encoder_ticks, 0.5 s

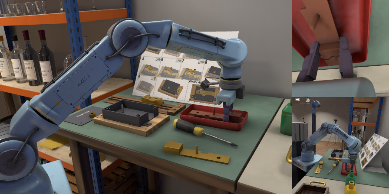R joints 1 48 -10 63 -16 83 23, 700 -70 29, 0 0 -100, 84 54 0, 32. Torso joints 385. Base. Camera 124 -684 375, 40 86 -32, 90 -44 -7
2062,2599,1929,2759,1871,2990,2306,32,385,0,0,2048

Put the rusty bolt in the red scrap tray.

2062,2606,1931,2767,1878,2972,2312,1,385,0,0,2048
